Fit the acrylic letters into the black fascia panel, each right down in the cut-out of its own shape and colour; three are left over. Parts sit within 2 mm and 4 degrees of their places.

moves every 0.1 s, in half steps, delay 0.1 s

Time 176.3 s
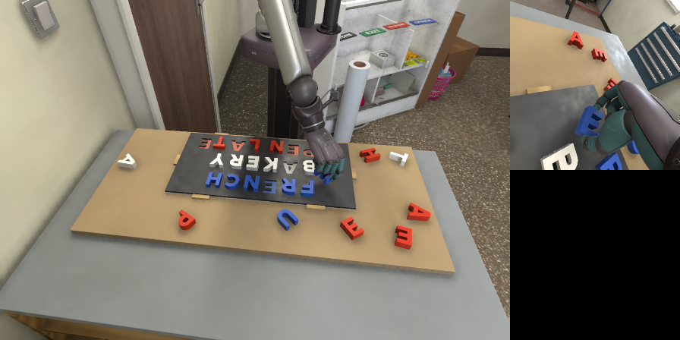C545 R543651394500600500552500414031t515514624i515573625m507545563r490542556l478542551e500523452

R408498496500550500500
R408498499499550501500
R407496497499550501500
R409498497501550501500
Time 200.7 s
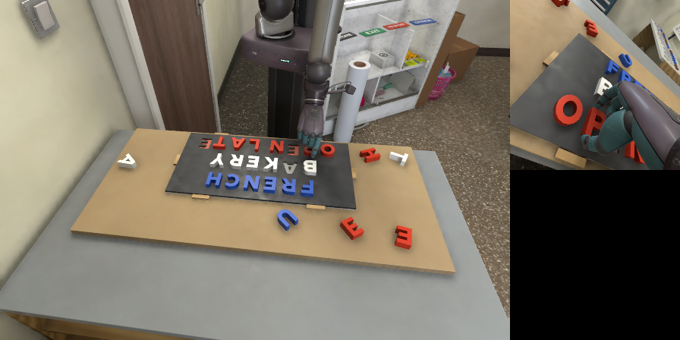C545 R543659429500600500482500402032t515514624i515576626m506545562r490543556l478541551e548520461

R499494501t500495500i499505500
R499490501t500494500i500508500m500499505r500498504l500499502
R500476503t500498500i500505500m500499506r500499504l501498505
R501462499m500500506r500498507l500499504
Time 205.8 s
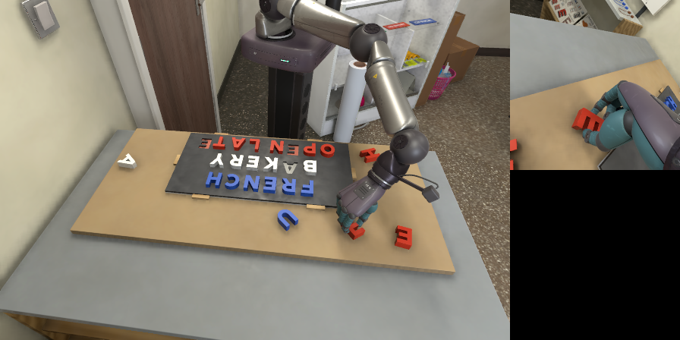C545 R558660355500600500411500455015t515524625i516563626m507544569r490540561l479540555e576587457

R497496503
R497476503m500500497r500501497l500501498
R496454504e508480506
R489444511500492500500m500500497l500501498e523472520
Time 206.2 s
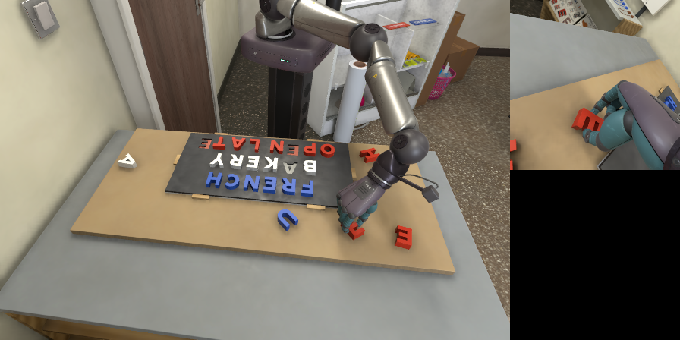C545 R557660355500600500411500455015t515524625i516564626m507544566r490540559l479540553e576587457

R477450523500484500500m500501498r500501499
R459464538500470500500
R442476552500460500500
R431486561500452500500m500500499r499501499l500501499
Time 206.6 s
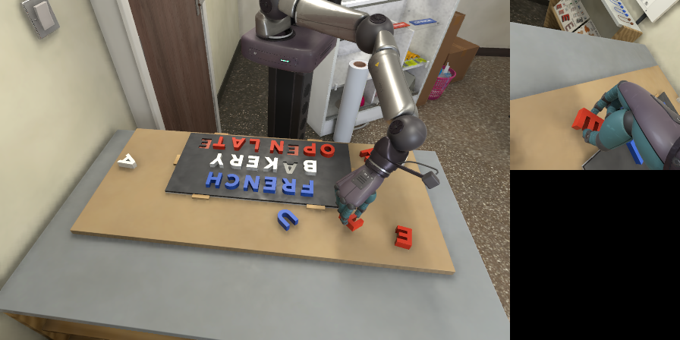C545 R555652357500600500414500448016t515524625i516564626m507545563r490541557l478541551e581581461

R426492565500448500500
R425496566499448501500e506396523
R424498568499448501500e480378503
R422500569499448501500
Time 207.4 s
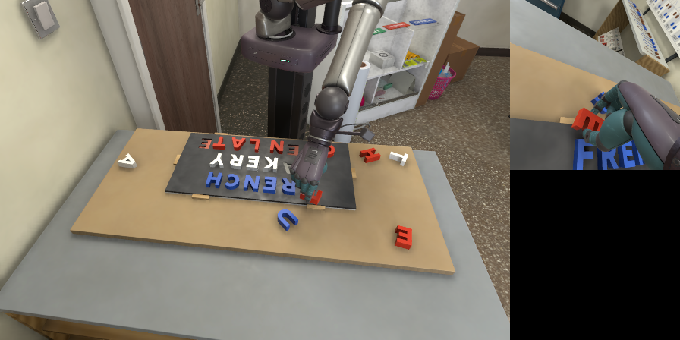C545 R530652377501600500456500410015t515524625i516564626m507545563r490542556l478542551e563535459

R455492545500462503500
R452488545500458500500e267428473
R445490549499454499500e272452490
R439490555497450497500
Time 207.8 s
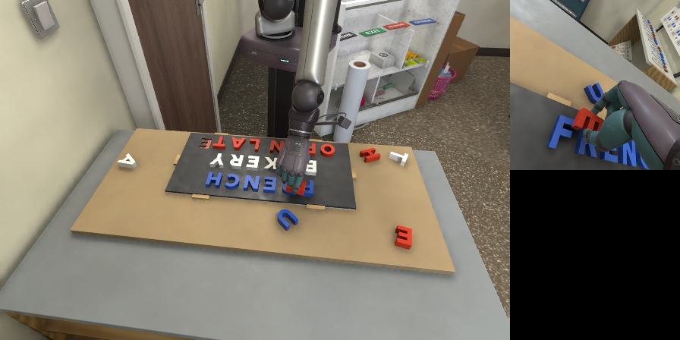C545 R522652385499600501475501403015t515524625i516563626m507545563r490542556l478542551e527521453

R435494559497448497500
R431494564500448497500
R428496564500448497500
R426496565500448497500
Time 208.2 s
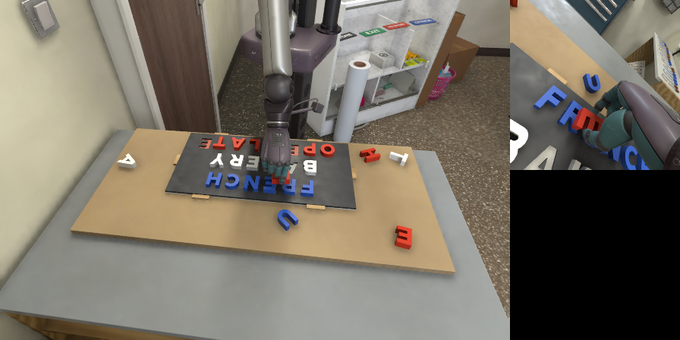C545 R513651393499600500499500400015t515524625i516563626m507545563r490542556l478542551e502519455

R426498565500448497500
R425500566500446497500
R425500566500446500500
R424500565500448500500
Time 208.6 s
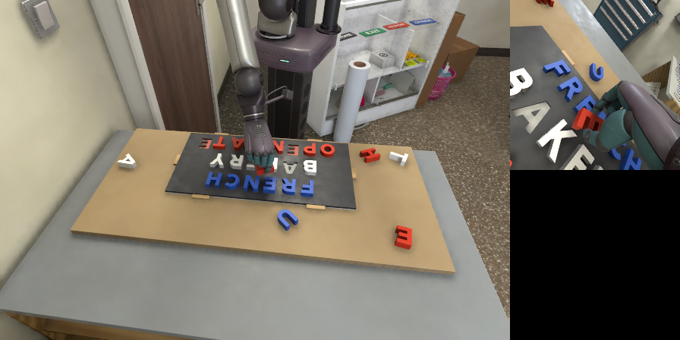C545 R502651402500600500527500404015t515524625i516563626m507545563r490542556l478542551e473522467

R424498565500448500500
R422498564499448499500
R422498564499448499500t502514497r500501500
R421498565499448499500
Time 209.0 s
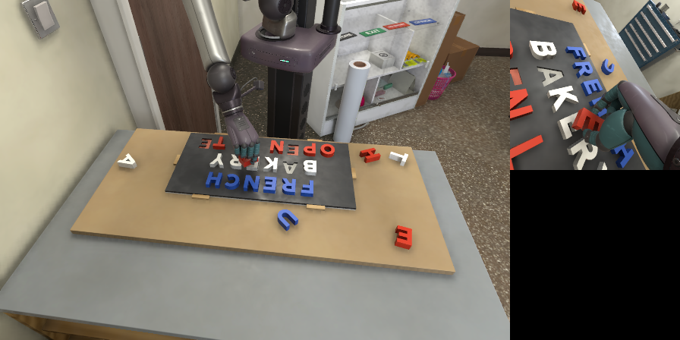C545 R489651413500600500557500418015t515524625i516563626m507545563r490542556l478542551e443537492

R424498565500448500500
R425498564500448500500
R426498565501448499500
R428498564501448499500
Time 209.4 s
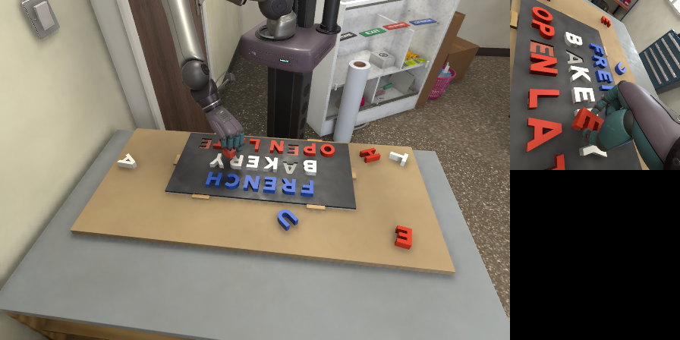C545 R479651422500600500575500434016t516524625i516563626m507545563r490543556l478542551e434548507

R428498564501448499500
R434500561500450500500
R438500557500454500500
R446504551500460500500
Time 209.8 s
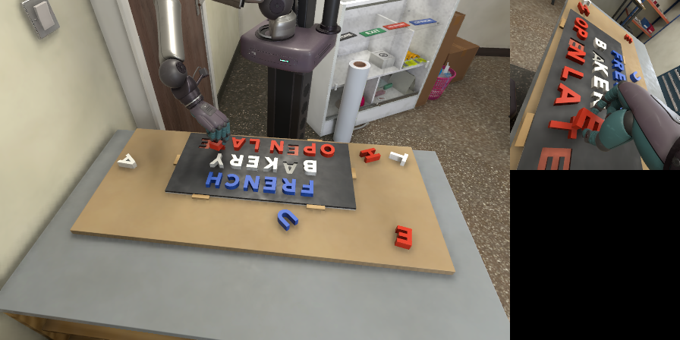C545 R467651432500600500591500458016t516524625i516563626m507545563r490543556l478542551e430557517

R452506542501466501500
R463512534503472500500
R472518525503478500500
R480524520500484500500
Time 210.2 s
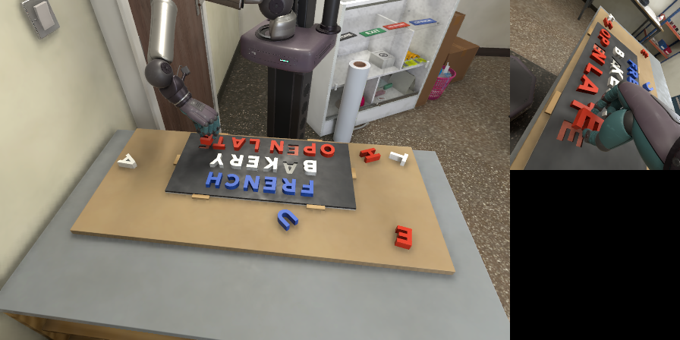C545 R459652439500600500597500477016t516524625i516563626m507545563r490543556l478542551e430560520

R487524513500488500500
R493520510
R497514506
hold
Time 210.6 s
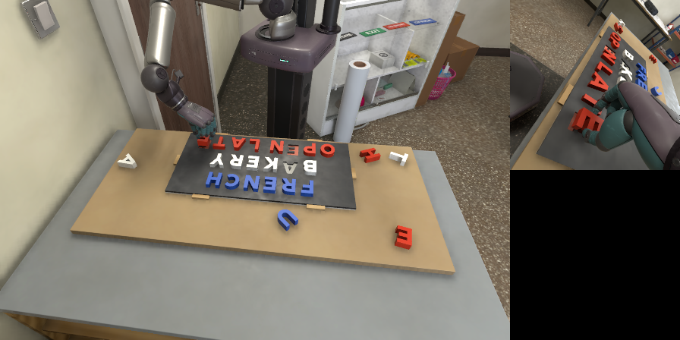C545 R456655441500600500599500484016t516524625i516563626m507545563r490543556l478542551e429563520

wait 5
R503498500
hold
hold
R503502500500498500500
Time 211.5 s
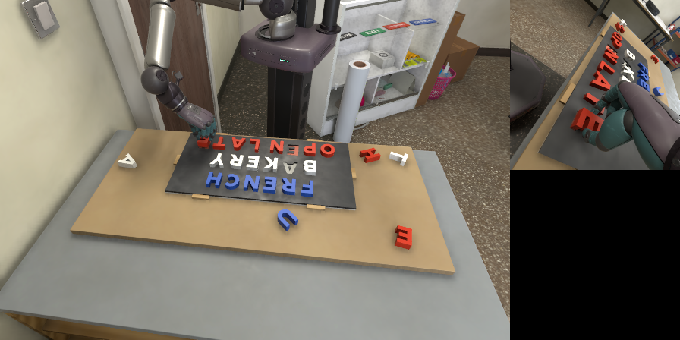C545 R456656441500600500599500485016t516524625i516563626m507545563r490543556l478542551e429564520

R501506499500496500500
R501510499
R503512500
R501512501
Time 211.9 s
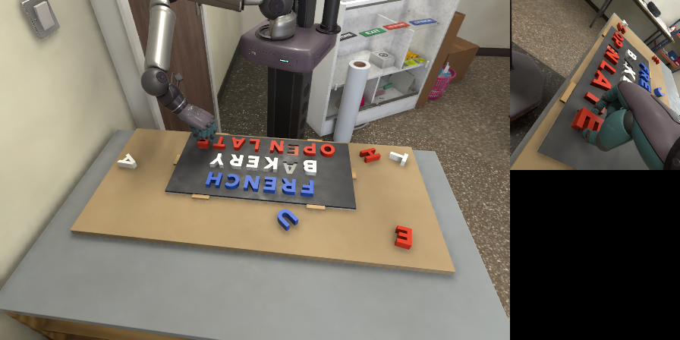C545 R456657441500600500599500486016t516524625i516563626m507545563r490543556l478542551e429564519

R501512501
hold
hold
hold
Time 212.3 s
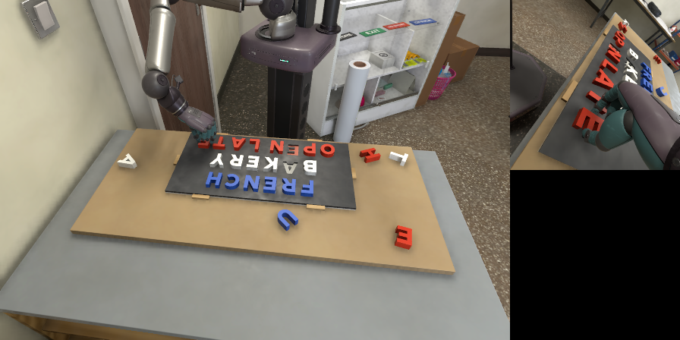C545 R456659441501600500599499487016t516524625i516563626m507545563r490543556l478542551e429566518

Rt500511497i501490497
R501498501t500504499i500497499
Rt500499500i500501500
R501496501t500497500i500503500
R503494500t500495500i500505500
R503488500t500484499i500519499m500499505r500499502l500498504
R501476501t500489500i500517500m500498507r500498506l500499503
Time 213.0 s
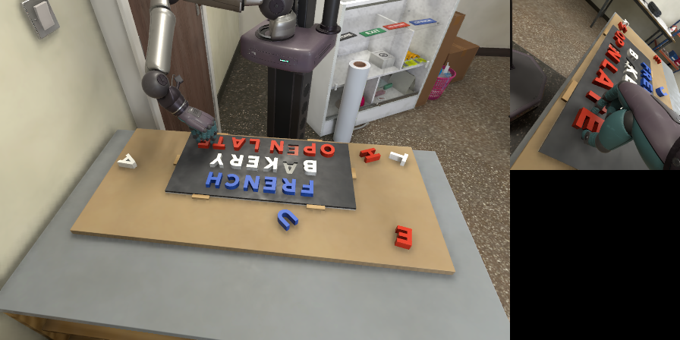C545 R456659441500600500599500487021t516520624i515567626m507545563r490543556l478542551e429565518

R499462501t499494500i500510500m500499508r500499504l501498506
R480460494500504500500t499500500m499500506l501500503
R459464484500508500500m499501504r500500502l500500503
R425478470500516500500t500501500l500500502
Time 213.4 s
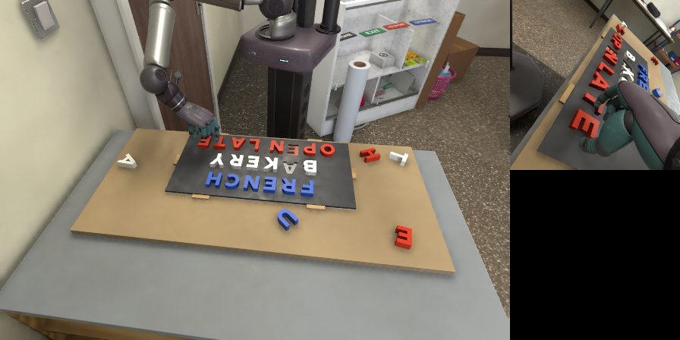C545 R455654441500600500599500486038t515510624i515583626m506543572r490541561l478540556e429562519

R398488460500522500500m500500501r500500502
R380494453500526500500m500500501r500500502e496532473
R370498452499526501500r500500502l501500501
R368498451499526501500
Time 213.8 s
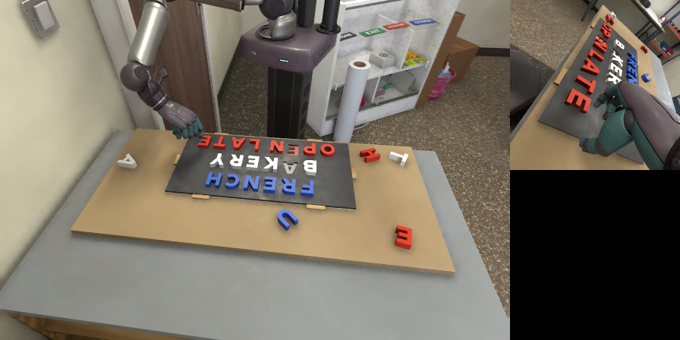C545 R441652435501600500597499476038t515511624i515583626m506543574r490541563l478540558e429564517

R368498451499526501500r500500501
R368498451501528501500r500499501l500499501
R370500452501528501500
R378504455501526501500r500499501
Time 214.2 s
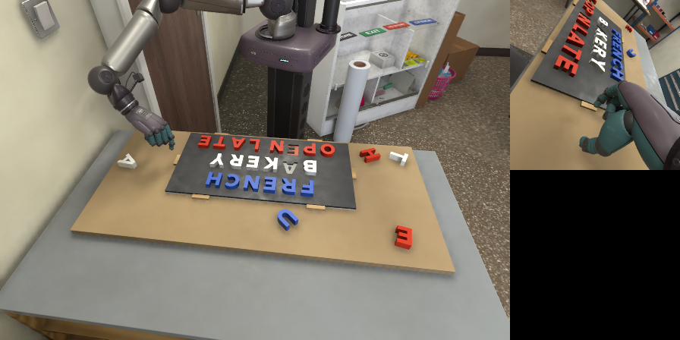C545 R417652426501600500592499461038t515511624i515583626m506544574r490541565l479539559e429572505

R393508460500522503500
R418514469499518501500
R441516477499512501500
R465512487
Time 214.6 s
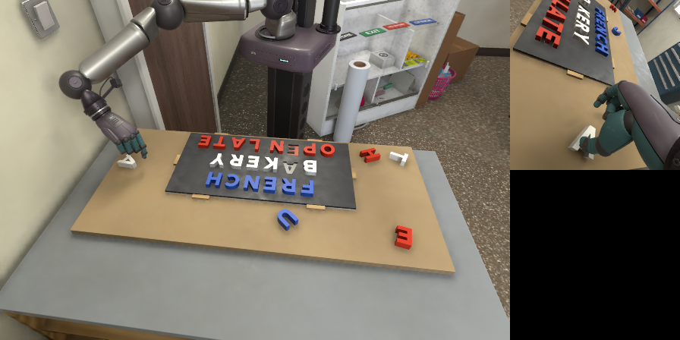C545 R402653420501600500587499451038t515511624i515583626m506544574r490540566l478539560e432578494

R483506494500504503500
hold
hold
hold
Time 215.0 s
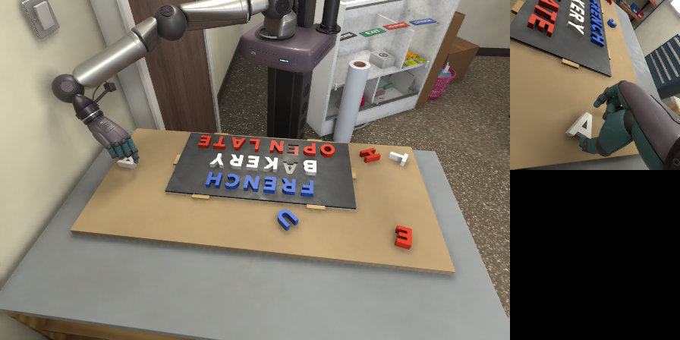C545 R397655419500600500585500448038t515511624i515583626m506544574r490540566l478539560e434582489

hold
R503514503t500505500i500496500
R503528503
R503534503t500505500i500496500
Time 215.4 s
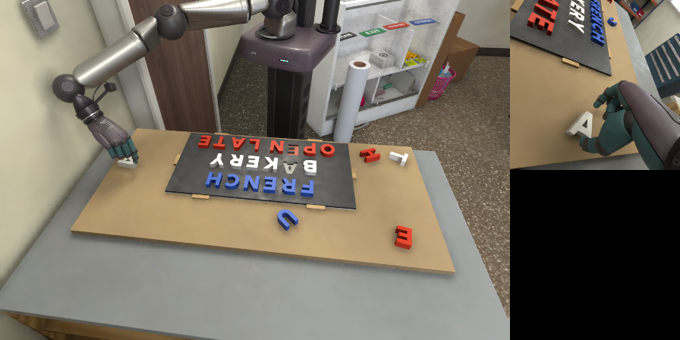C545 R397656419500600500585500448034t515513624i515581626m506544574r490540566l478539560e434582489

R503528500t500504500i500495500
Rt500503500i500495500
R503508500t500503500i500494500
Rt500504500i500494500
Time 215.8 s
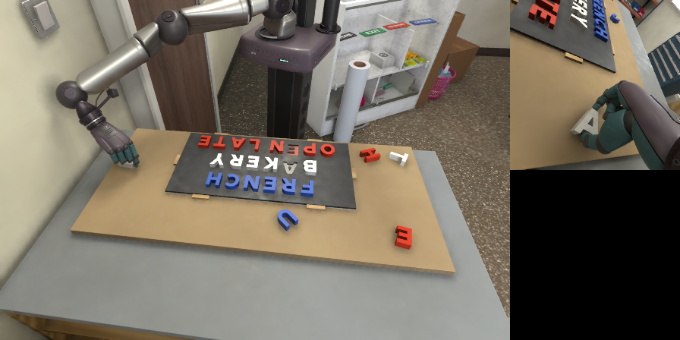C545 R397660419500600500585500448026t515518624i515574626m506544574r490540566l478539560e435585487

Rt500504500i500494500
Rt500501500i500496499
Rt500506499i500492498m500500499r500501499l500500499
Rt501512498i501488497m500500497r500500497l501500497
Rt501514497i501487497
R503498503i502487497m500500497r500500497l501501497
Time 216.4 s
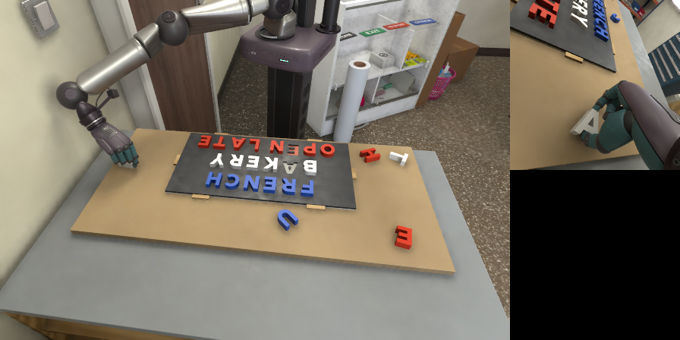C545 R397660419500600500585500448023t515519624i515571625m506544572r490540564l479539558e435586487

Rm500500497r500500497l501501497
Rm500500497r500500497
R501494501m500500497r500500497l500500498
R503474500
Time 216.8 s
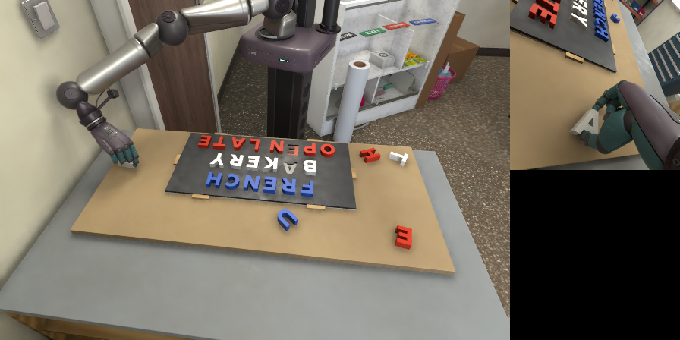C545 R397660419500600500585500448023t515520624i516571625m506544569r490540561l479540555e435586487

R506454500m500500497r500501497l500500498
R525446500500506500500
R549452499500512500500m500500497l500501498e475446576
R583466496500522500500e473438600
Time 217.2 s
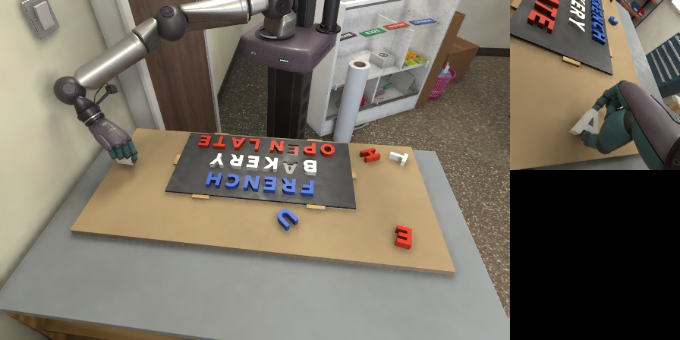C545 R398655419500600500585500447023t515520624i516571625m506544565r490541558l479540553e433581489

R612476493500528500500m500501498r500501499l500501499
R634484493499534499500
R648490493499538499500
R656494492499540499500r499501499l500501500
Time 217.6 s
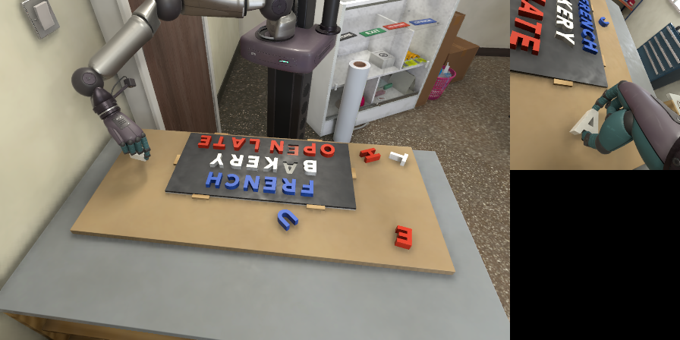C545 R415651417500600500576501434023t515520624i516571625m506545563r490542556l478541551e429568508

R658498492499540499500
R657500493499540499500
R656498492499540499500
R656498492499540499500
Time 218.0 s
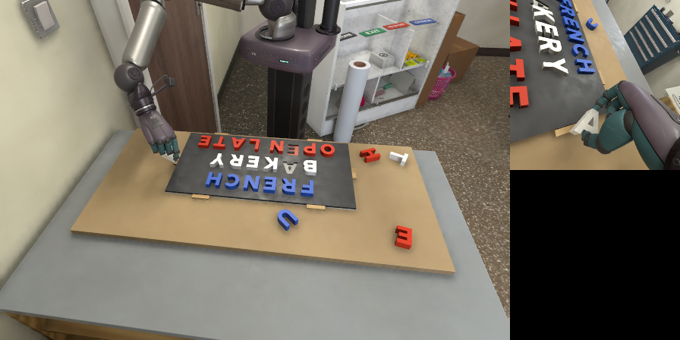C545 R439651416500600500559500420023t515520624i516571625m506545563r490542556l478542551e431555512

R656498492499540499500
R656500492500538500500
R654498490500538500500
R654498490500540500500
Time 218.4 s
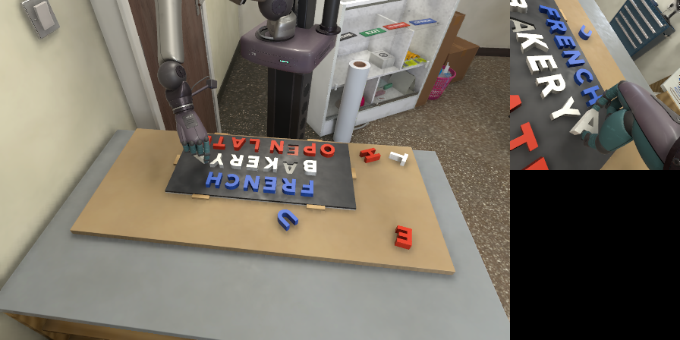C545 R460651414500600500543500410023t515520624i516571625m506545563r490542556l478542551e437542504

R651496490499540499500
R650496492497540500500
R647496492499540501500
R641496492499540501500
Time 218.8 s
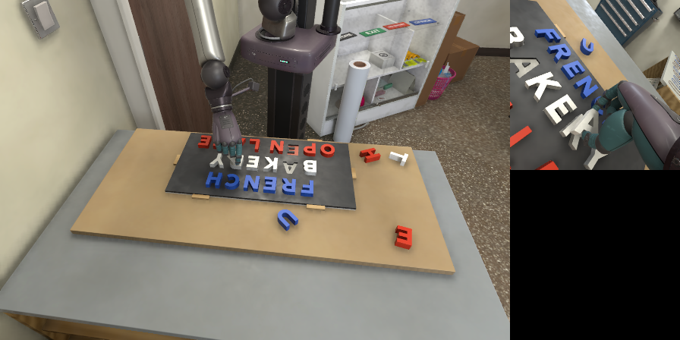C545 R488651412501600501521500402023t515520624i516571625m506545563r490542556l478542551e465521476

R636496492499538501500
R624498492499534501500
R610502494499530501500
R592508496500524503500
